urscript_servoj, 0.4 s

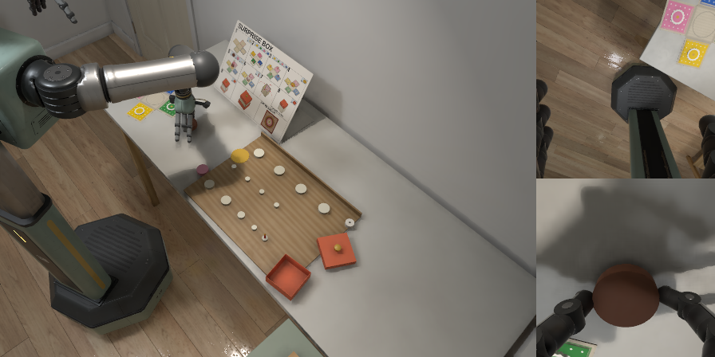R joints 84 47 -115 101 -62 -9 -53, 473 -274 35, -1 0 -100, -96 -27 1, 54, tips 0 -36 145, 23 90 139, 0 35 146, -23 94 136. L joints 132 39 -108 118 -84 32 -105, 449 183 396, 0 0 -100, 0 -100 0, 126, tips 0 76 145, 23 -74 147, 0 -74 147, -23 -74 147. Torso joints 806. Base. Camera -424 -1011 1252, 53 23 -82, 42 -91 1
servoj([1.4714, 0.8235, -2.0099, 1.7683, -1.0845, -0.1607, -0.9290]) # right
rq_move(147) # right
set_thumb([0.000, -0.036, 0.145]) # right
set_index([0.023, 0.090, 0.139]) # right
set_middle([0.000, 0.035, 0.146]) # right
set_ring([-0.023, 0.094, 0.136]) # right
servoj([2.2961, 0.6821, -1.8845, 2.0545, -1.4617, 0.5621, -1.8270]) # left
rq_move(0) # left
set_thumb([0.000, 0.076, 0.145]) # left
set_index([0.023, -0.074, 0.147]) # left
set_middle([0.000, -0.074, 0.147]) # left
set_ring([-0.023, -0.074, 0.147]) # left
set_torso([0.806])
set_base([0.000, 0.000, 0.0000])

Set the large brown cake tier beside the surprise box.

servoj([1.4635, 0.8267, -2.0104, 1.7677, -1.0716, -0.1694, -0.9346]) # right
rq_move(178) # right
set_thumb([0.000, -0.032, 0.145]) # right
set_index([0.023, 0.089, 0.138]) # right
set_middle([0.000, 0.029, 0.146]) # right
set_ring([-0.023, 0.095, 0.136]) # right
set_base([0.000, 0.000, 0.0003])
